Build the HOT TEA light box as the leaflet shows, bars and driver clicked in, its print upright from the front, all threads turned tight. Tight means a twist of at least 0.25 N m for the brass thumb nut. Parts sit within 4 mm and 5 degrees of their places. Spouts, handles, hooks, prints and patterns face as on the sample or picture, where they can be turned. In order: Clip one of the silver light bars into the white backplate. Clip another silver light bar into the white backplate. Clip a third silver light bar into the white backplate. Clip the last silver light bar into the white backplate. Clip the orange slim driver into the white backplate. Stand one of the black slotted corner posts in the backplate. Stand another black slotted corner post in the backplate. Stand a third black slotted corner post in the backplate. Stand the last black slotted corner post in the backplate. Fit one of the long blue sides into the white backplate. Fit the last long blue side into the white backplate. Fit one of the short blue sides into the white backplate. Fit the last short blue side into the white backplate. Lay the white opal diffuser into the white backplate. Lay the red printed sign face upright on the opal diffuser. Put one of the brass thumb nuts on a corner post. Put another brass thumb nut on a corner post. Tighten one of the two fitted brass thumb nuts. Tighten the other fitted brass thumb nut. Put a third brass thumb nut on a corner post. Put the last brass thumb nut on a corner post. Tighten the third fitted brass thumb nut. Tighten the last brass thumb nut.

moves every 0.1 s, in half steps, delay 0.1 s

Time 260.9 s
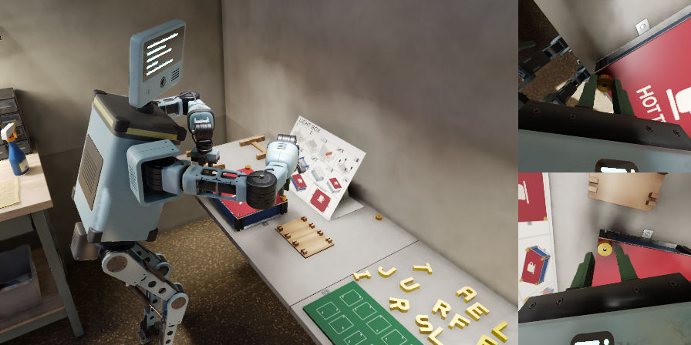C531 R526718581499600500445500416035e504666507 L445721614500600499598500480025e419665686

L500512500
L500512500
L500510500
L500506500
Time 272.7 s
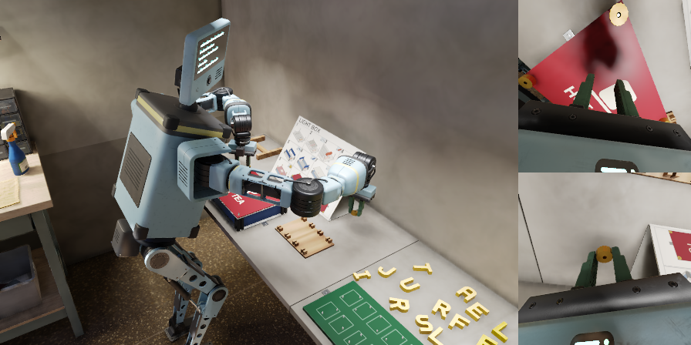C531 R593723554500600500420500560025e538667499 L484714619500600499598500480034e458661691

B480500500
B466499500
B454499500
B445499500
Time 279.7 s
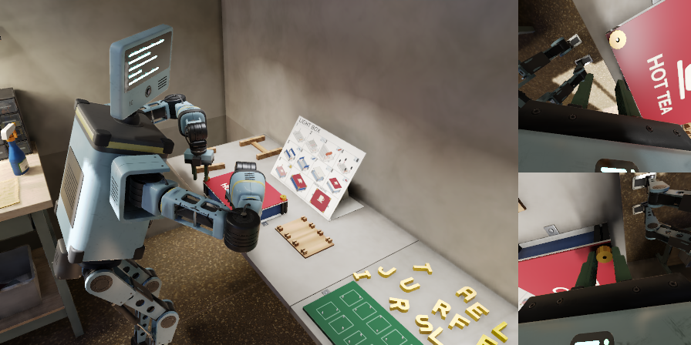C531 R482724554486597522415500447025e490671464 L442714601500600499599500489037e406662669

L514512554500486500500
L508510533500492500500
L504510517
hold
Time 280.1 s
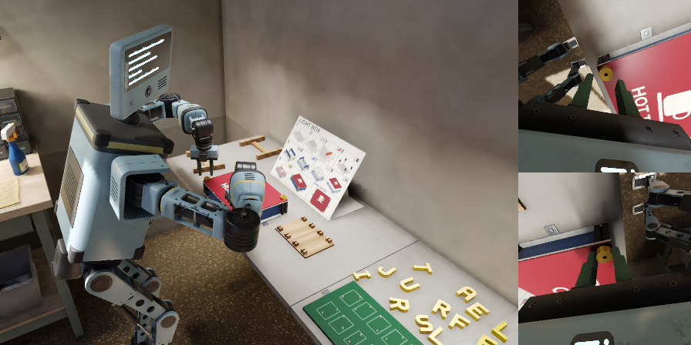C531 R482724554486597522415500447025e490671464 L444717613500600499600500499037e399663675

hold
hold
L500502500
L502506500
L502514500500498500500
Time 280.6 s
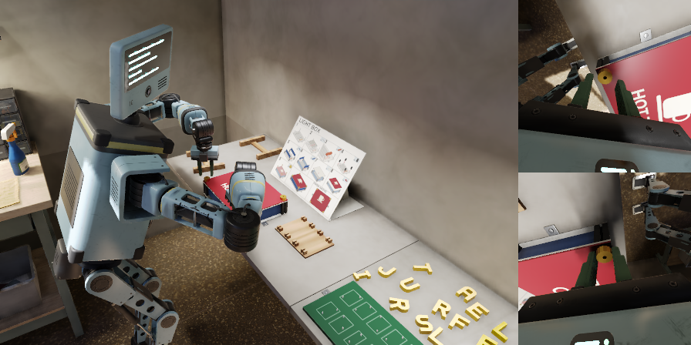C531 R482724554486597522415500447025e490671464 L445718614500600500600500499037e399664675

L500520500
L500522502
L500522502
L502516500
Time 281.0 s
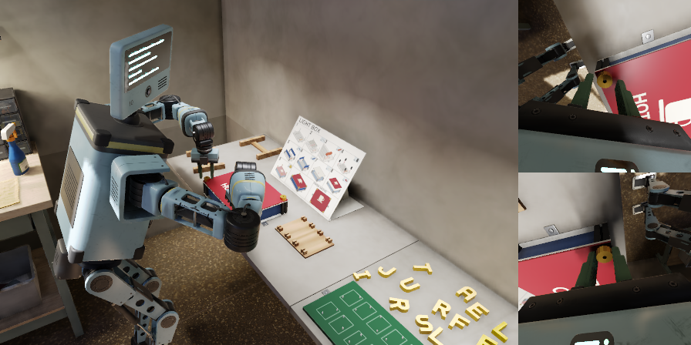C531 R482724554486597522415500447025e490671464 L445721614500600500600500500037e399666675

L502510500
hold
hold
L500500500502500500479
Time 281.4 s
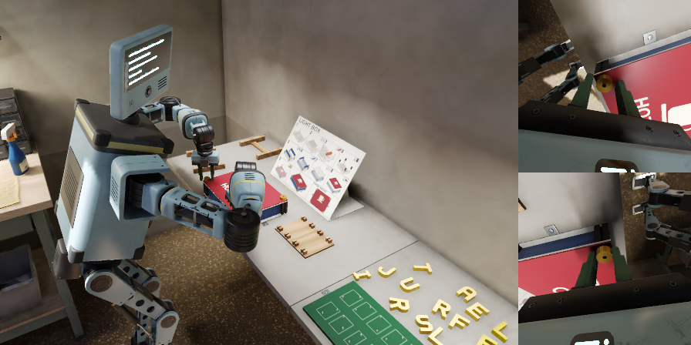C531 R482724554486597522415500447025e490671464 L445724614500600500600500500037e399667675

hold
L500500498500500500500
hold
hold
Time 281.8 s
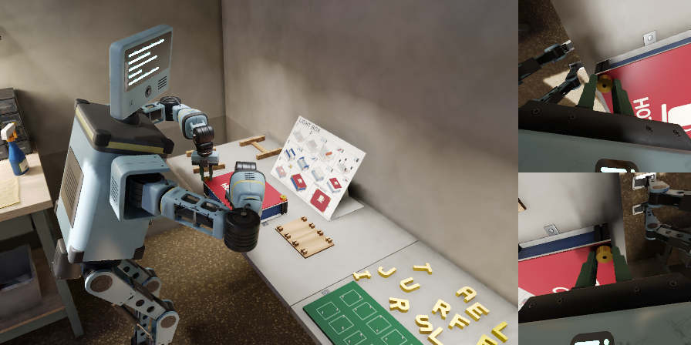C531 R482724554486597522415500447025e490671464 L445724614500600500600500500025e399667675

hold
R500504500500506502500 L500500498500510500500
R500504500498514504500 L500500498500528500500
R500504500495532509500 L500500498500560500500
R500504500492548513500 L500500498500590500500e500492500
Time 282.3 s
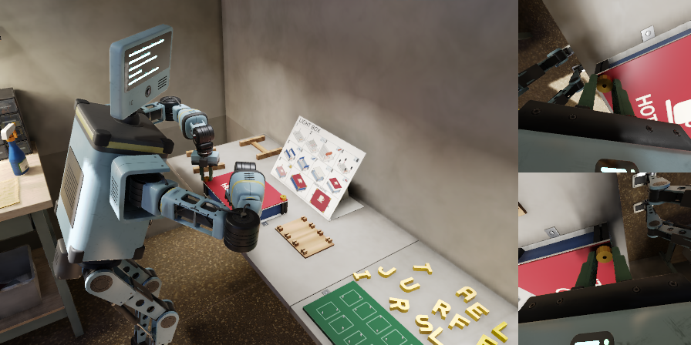C531 R482724554487597522412499453025e490671464 L445724614500600501599500486025e399667675

R500504498490556515500 L500500498500604500500
R500502498490560517500 L500500498500608500500
R500502498490560519500 L500500500500608500500
R498502500490558519500 L500500500500608500500
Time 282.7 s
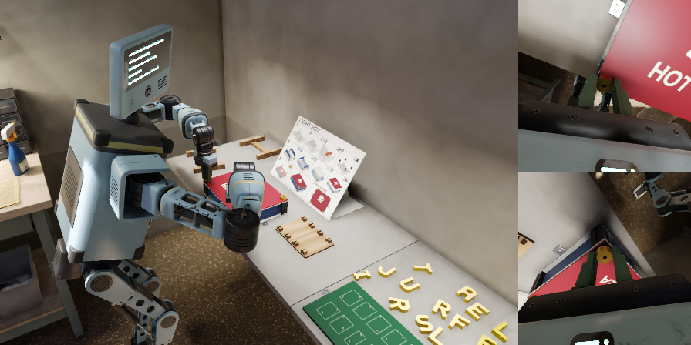C531 R482724554488597522401490492026e490672464 L445724614501600500562500422025e399666675

R498504500492558519500e502496502 L500500500500608500500e500492502
R498504500492560519500 L500500500500608500500
R498504500492560519500 L500500500500606500500
R498504500492558519500 L500500500500606502500
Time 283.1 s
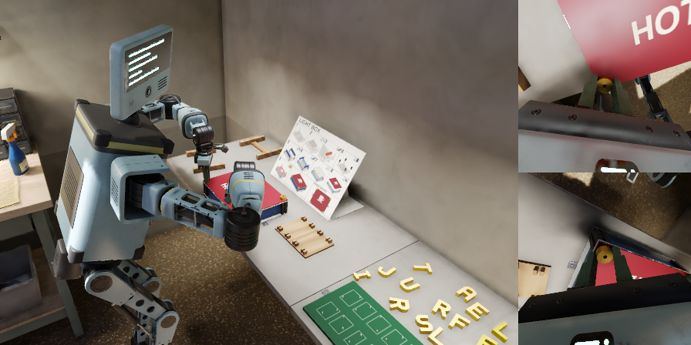C531 R482724554488597521408481535026e491671465 L445724614501600500489500401025e399665675

R498504500494558519500 L500500500500608502500
R498504500494558517500 L500500500500608500500e500492500
R498504500494558517500 L500500502500606500500
R496504500494558517500 L500500502500606500500
